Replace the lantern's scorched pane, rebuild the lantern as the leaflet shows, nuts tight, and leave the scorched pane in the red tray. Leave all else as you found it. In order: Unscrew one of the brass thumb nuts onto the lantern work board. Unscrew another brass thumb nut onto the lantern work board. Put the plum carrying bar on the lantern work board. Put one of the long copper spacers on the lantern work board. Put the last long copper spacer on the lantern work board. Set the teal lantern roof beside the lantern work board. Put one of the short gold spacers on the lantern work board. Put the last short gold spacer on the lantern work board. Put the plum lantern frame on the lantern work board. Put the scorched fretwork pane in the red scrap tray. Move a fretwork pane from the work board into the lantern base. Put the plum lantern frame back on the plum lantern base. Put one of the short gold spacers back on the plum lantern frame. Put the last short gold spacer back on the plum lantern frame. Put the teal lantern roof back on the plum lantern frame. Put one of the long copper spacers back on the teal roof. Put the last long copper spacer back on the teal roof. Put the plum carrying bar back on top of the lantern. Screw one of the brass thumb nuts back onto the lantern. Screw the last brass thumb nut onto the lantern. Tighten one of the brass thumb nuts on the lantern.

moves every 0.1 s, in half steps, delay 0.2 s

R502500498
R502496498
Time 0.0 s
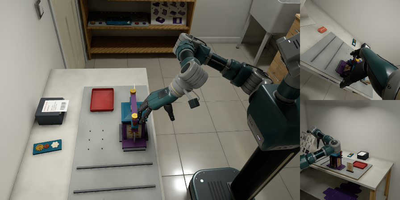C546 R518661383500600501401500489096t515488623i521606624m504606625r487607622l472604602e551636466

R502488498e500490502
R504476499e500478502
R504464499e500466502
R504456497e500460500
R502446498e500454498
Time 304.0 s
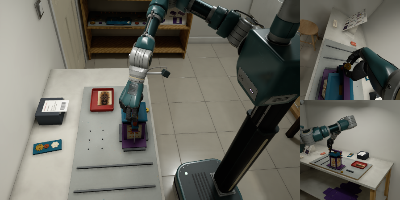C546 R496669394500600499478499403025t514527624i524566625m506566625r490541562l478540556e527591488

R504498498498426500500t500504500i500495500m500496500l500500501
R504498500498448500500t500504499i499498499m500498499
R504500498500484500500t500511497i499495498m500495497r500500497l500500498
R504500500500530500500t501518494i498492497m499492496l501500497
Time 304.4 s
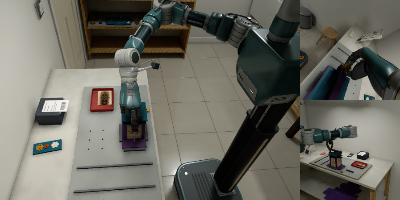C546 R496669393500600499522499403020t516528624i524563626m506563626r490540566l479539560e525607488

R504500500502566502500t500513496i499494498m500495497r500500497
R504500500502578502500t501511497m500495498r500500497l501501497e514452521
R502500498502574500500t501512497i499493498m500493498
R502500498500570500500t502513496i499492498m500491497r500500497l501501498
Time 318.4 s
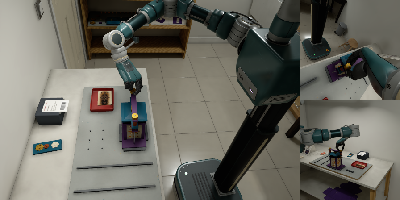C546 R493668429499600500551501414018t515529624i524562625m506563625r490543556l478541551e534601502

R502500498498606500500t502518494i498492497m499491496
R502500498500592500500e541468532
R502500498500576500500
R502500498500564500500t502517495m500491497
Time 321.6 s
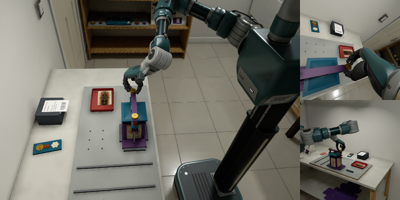C546 R493669429501600499405501530025t515526624i524565626m506567626r490543556l478541551e533595499

R502500498498394502500t500501500r500498506l501498505e567504566
R502500498498404500500e550492543
R502498498498416500500r500500503
R500498498496426500500r500500502l500500502
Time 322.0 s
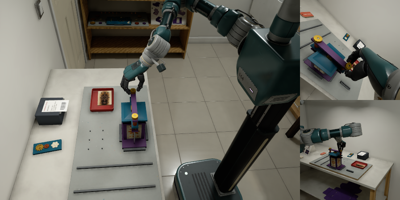C546 R493669430501600500410501457026t515527624i524568626m506568626r490540561l479539555e545595513

R500498500498434500500r500500502
R500496498498438500500r500500502l500500502
R502498498498436500500r500500502e498532504
R502498496498432500500r500500502l500500502
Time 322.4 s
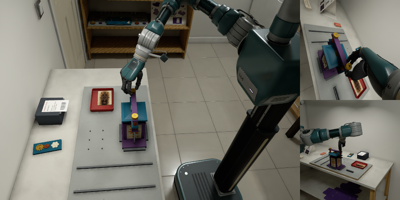C546 R493669430500600500440500420026t515527624i524568626m506568626r490540564l479539557e548594515

R504500500498430500500r500500502
R504498498498424500500
R504498498498410500500
R504498496498396500500
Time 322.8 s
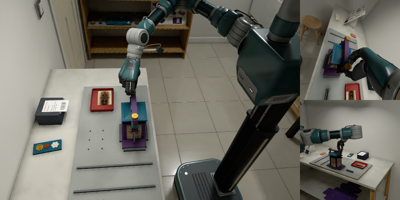C546 R493669430500600499477499403026t515527624i524568626m506568626r490540566l478539559e546599514

R502498496498386502500e433518432
R502500496498382502500
R502498498500380500500e431506410
R504500500500380500500
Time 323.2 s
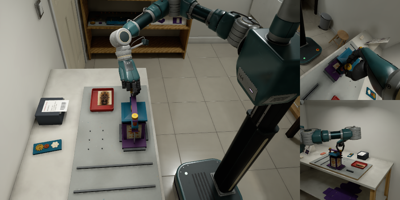C546 R492669429499600498556499417026t515527624i524568626m506568626r490540566l478539559e534605502

R504498498500380502500e447498411
R504500500502382502500t500502500i499495499m500495499
R502498500502386502500t500499500i499493499m500494499e464490423
R502500500504400502500m500494500
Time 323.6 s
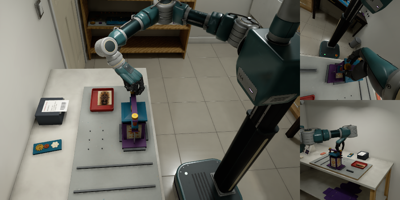C546 R493669429500600497599500485025t515526624i524567626m506567626r490540566l478539559e524605485

R502498500504432502500t500504499i500499499m500500499r500500499
R500498500502474502500t501512497i499496498m500498498r500500497l501501498
R500498502502538502500t501516496i499494498m500496497e505498514
R500500502502588502500r500500497l501501497
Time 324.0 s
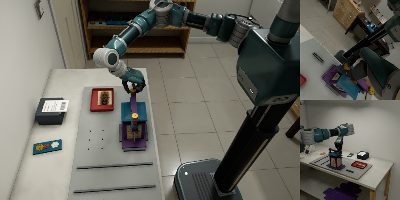C546 R493669429500600498594500534020t515528624i524564625m506563624r490540565l478539559e521604477

R502498502502614500500t502514496i499492498m500495498r500500497
R504498502502620500500t504515496i499491498m499494498r500500497l500500498e538508577
R504500500502622500500t505516496m499493498r500500497l500500498
R504498500500622500500r500500497l500500498e555498587
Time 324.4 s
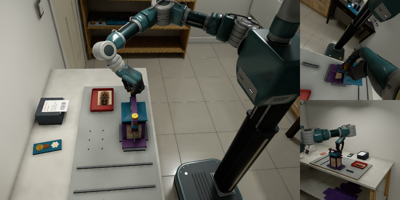C546 R492669429500600499594500466018t513530623i524563625m506562624r490540561l479540556e525605488

R506500499500622500500i498490497l500501498
R506500499500622500500t505517495r500501497l500501498e571490586
R506500499500618500500
R506500497500614500500l500501498e562472558
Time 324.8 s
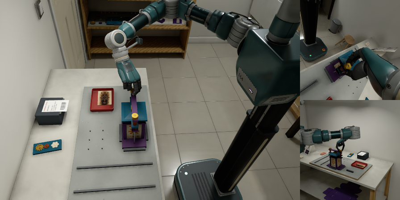C546 R492669429500600500538500407017t513530624i524563625m505561624r490540558l478541553e537604505

R506500497500598500500
R506500497500582500500r500501499
R506502497500572500500e521470512
R506502495500568500500e515478509
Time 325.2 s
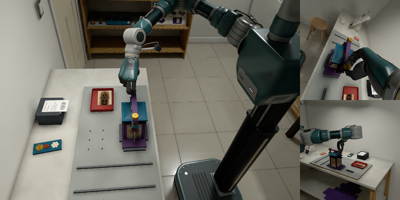C546 R492669430500600499470500405017t514530624i524563625m505561624r490541556l478542551e547599514

R508500495500568500500r499502500e511496507
R508500495500568500500e507510507
R506500495502568502500e496508498
R506500495502574502500
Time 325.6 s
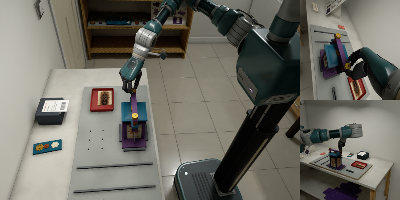C546 R493669430501600499430500428017t514530624i524563625m505561624r490543556l478542551e549597516

R503500494500582502500
R503500494500592500500e456500462
R503500494500604500500
R503500494502614500500e426492421
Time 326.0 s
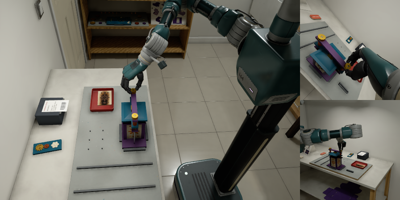C546 R493669430501600499403500476017t514530624i524563625m505561624r490543556l478542551e544598512

R503498494502620502500
R503498494502620502500e428502400
R503498494502620500500
R503498494502606500500e454514420
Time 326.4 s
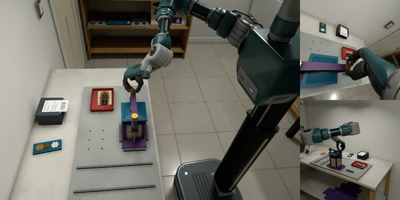C546 R493669430500600498415501553017t514530624i524563625m505561624r490543556l478542551e529597494

R504498496502566500500
R502498496t506517495
hold
hold
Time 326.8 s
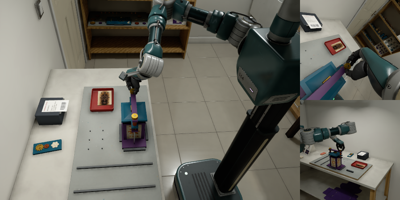C546 R493669429500600499451501587017t514530624i524563625m505561624r490543556l478542551e524599484

R502498496500494502500t504514496i498491497m500496498
R502498496500482502500t501506499i499496499m500498500
R502500496500450500500t499500500i501500500m500501500
R502500498498418500500t499499500i500501500m500501500e534488557
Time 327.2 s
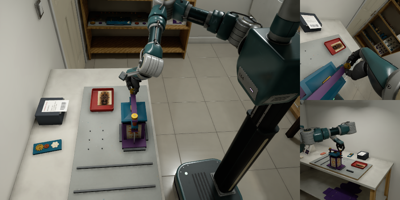C546 R493669429500600499447500585018t515530624i523564625m505561624r490543556l478542551e524599485

R502500498498394500500t500498500i500501500m500502500
R502498498498384500500t501498500i500502500m500502500e565492592
R502498498498380500500t501498500
R504498498498382502500
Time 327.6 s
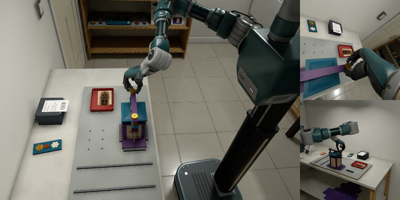C546 R493669429501600499406501534022t515527624i524566626m505564625r490543556l478542551e532597499

R504500500498392502500e571506572
R504500500498400502500t500501500e555490547
R504500498498410500500t500501500
R504498498498422500500
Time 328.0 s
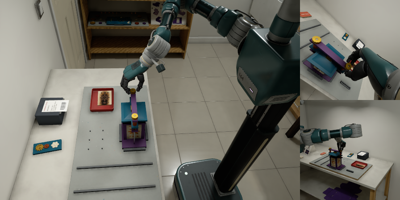C546 R493669430500600500409500459024t515526624i524567626m505565625r490543556l478542551e545597513

R502498498498430500500m500499499
R502498498498434500500
R502498498498434500500m501498499e496520498
R504500498500432500500
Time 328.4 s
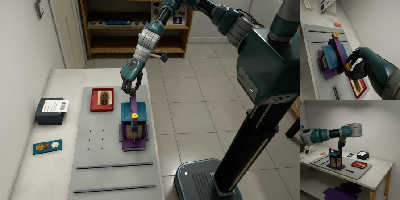C546 R493669429500600499441499420024t515527624i524567626m505565624r490543556l478542551e548595515

R504500500500428500500
R504498498498420500500m500499500
R504498496498408500500
R506498495498396500500e445520449
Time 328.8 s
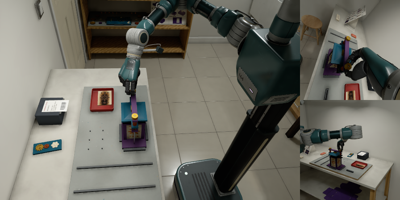C546 R492669430500600500486500401024t515527624i524567626m506564624r490543556l478542551e545601513

R504498498498386500500
R502498498498382500500m499499500e430510418
R502500498498380500500
R502500498500380502500e439500407
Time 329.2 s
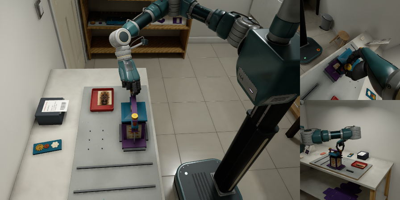C546 R493669429500600499558499419024t515527624i524567626m505564624r490543556l478542551e533604501

R502500498500380502500m500501500
R502498498502382502500i500495500m502499501r500497510l501497509
R504500500502388502500i500494500m502498501e467494427
R502498500502404502500i500496500m501500501
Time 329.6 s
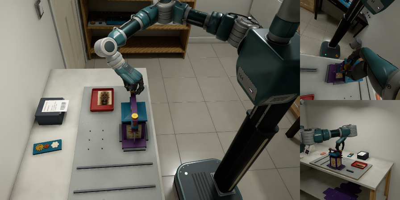C546 R493669429500600498599499488023t515526624i524566626m505564624r490542558l478541553e523605484

R502498500502436502500t500508498i499498499m500499499r500500501l500500501
R502500500502482502500t501515496i499495497m499496497r500500497l501500497
R502500502502544502500t501513497i499495498m500496498e508502519
R502500502502592502500t501512497i499494498r500500497
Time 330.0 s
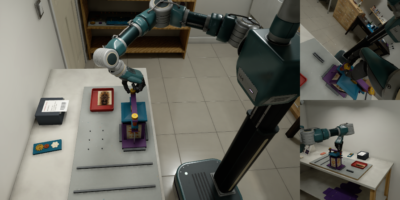C546 R493669429500600499594500533019t515529624i524564625m506562624r490540565l479539559e521603477

R502498500502616500500t501512497i499493498m500496499r500500497l501500497e528506564
R502498500500620500500t503514496m500494498
R504498500500620500500t503516496i499492498m499493498r500500497
R504498500500620500500t504517495m499493497r500501497l500500498e557498589
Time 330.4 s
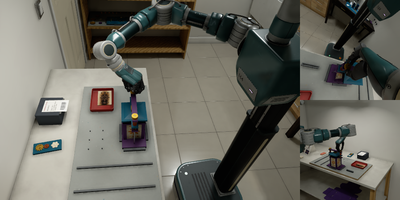C546 R493669429500600499596500473018t514530624i524563625m506563624r490540561l479539555e523604484

R504500500500622500500
R504500498500620500500i498492497m500493497r500501497l500501498
R504500498500618500500r500501498e569488574
R504500498500612500500e560468555
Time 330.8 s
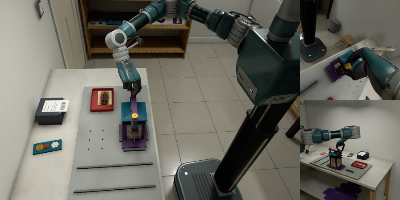C546 R492669429500600500545500411017t514530624i524563625m505562624r490541558l479539553e534604502

R504500498500596502500r500501499l500501499
R504500498500580502500
R504500498500572500500
R506500497500568500500
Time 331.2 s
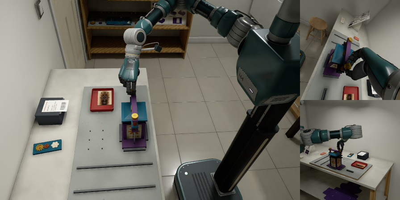C546 R492669430500600500469500405017t514530624i524563625m506562624r490542556l479541551e546598514

R506500495500566500500e511496509
R504500496500566502500
R504500496500566502500
R504500496502572500500
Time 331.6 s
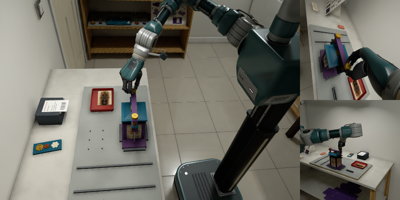C546 R493669430501600499434500425017t514530624i524563625m506562624r490542556l478541551e548596515

R504498496502582500500
R502498496502592500500e456500462
R502498496502604502500
R502498496502614502500e426492419
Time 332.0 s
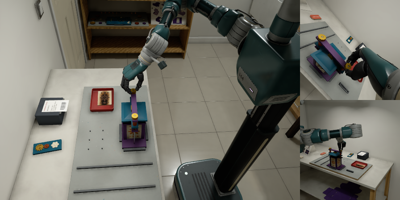C546 R493669430501600499403500476017t514530624i524563625m506562624r490542556l478541551e543597511

R502498496502618502500
R502498496502620500500t505517495r499501499l500501500e430502402
R504498496502620500500
R504498496502606500500e457508424
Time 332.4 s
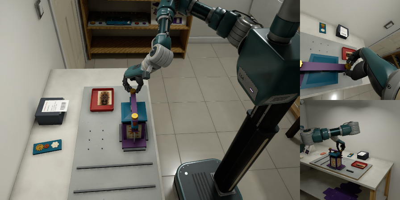C546 R493669429500600498416501554017t514530624i524563625m506562624r490542556l478541551e529597494

R504498496502564498500
R502496496502524498500
hold
R504498498
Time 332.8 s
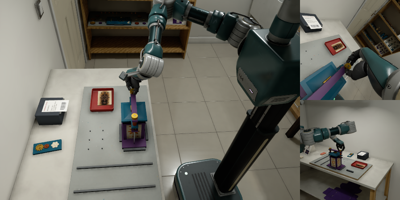C546 R493669429500600498451501587017t515530624i524563625m506562624r489543556l478542551e524598484

Rt503515496i498492498m500494498
R504498498500494500500t501507498i499496499m500497499
R502498498500488500500t500499500i501500500m500501500
R502498498500460500500i500501500
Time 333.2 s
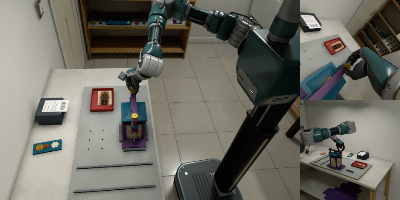C546 R493669429500600499450501587018t515530624i523564625m506562625r489543556l478542551e524598484

R502498498500428500500t500498500i500501500m500502500
R502498500498400502500i500501500e545492574
R502500500498388502500
R504500498500404502500
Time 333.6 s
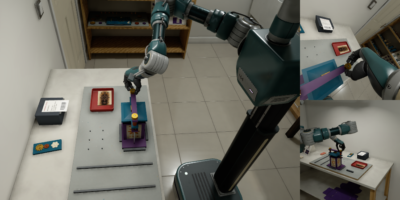C546 R493669429500600499418501557023t515527624i524566625m506565625r489543556l478542551e529597493

R504500498500432500500i500499500
R504500496500454500500e532500537
R502498498498460500500
R504498498498462500500
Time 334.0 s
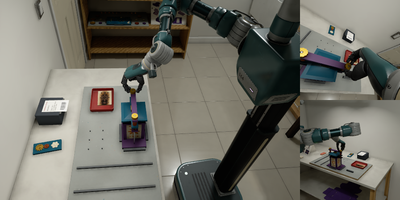C546 R493669429500600500400500507023t515527624i524565625m506565625r489543556l478542551e537597505

R504500500498460500500
R504500500500448500500
R502500500500430500500e539492534
R504500498500418500500
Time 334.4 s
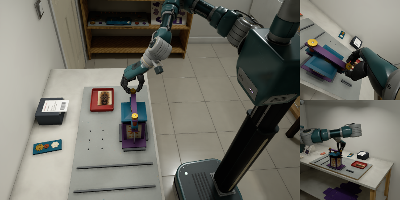C546 R493669429500600499403500477023t515527624i524565625m506565625r489543556l478542551e543598511

R504500498498422500500i500500499m500499499e526482518
R502500500498430500500
R502498500498434500500e509502507
R502498498500434500500e503526508
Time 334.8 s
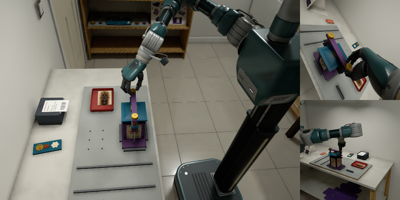C546 R493669429500600499428500431023t515527624i524565624m506565624r489543556l478542551e548594515

R502498498500432500500m500499500e496540504
R504500498498430500500
R504498498498428500500
R504498496498416500500
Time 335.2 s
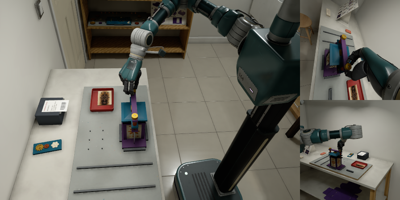C546 R493669430500600499466500406023t515527624i524565624m506565624r489543556l478542551e547600515

R504498496498404500500
R504500496498394500500e440518441
R502498498498386502500
R502498498498382502500e432508418
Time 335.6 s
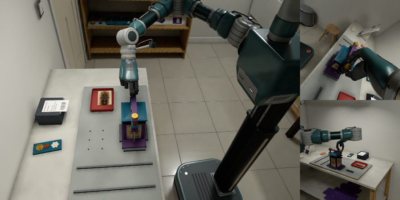C546 R493669429500600499529499404023t515527624i524565624m506565624r489543556l478542551e539605507

R502498498500380500500
R504500498502380500500e441498405
R504502498502380502500t499500500i499503501m501502501r500499502l500499502
R502498500502384502500i499498501m501497501r501497510l501497509e462494421
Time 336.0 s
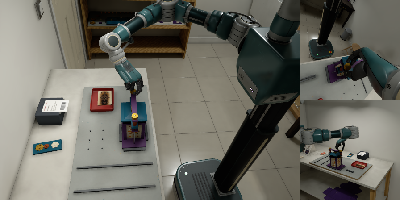C546 R493669429500600498590499456023t515527624i524565624m506564624r489543556l478542551e526606490

R502496500502390502500
R502498500502416502500i500496500e481486452
R502498500502450502500t500502500i501500500m499500500
R500498502502506502500t501509499i500497499m499497499r500501499l500501499
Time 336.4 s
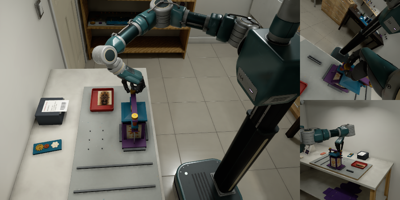C546 R493669428501600498596500527022t515526624i523564626m507562625r490540565l479539560e521605478

R500500502502564502500t502515496i499493498m500494497r500500497l501500497
R500500502502604500500t501509498i499495499m500496499l501500497e523512554
R502500502502620500500t502509497i499495498m500496498r500500497l501500497
R504500502502622500500t503511497i499494498m500495498r500500497l501500497
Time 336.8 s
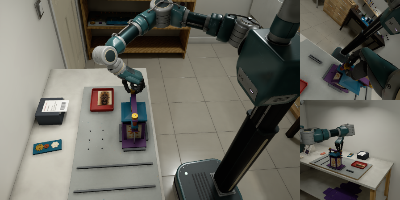C546 R493669429500600499600500497018t513530624i524564625m506561625r490540563l479539557e523605482

R504500500502622500500t504513496i499493498m500494497
R504500500500620500500t504515496m500494497r500500497l500500498
R506500499500622500500t505516495i499492498l500500498
R506500499500620500500r499501497
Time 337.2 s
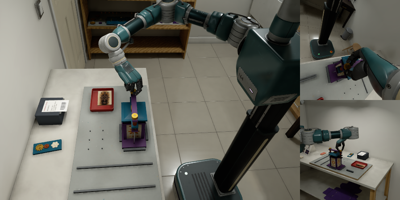C546 R492669429500600500565500424017t513530624i524563625m506561624r491540560l480539554e532607499

R506500499500618500500l500501498
R506500497500606500500
R506500497500590500500e537442527
R506500495500576500500m499493498r500501499l500501499
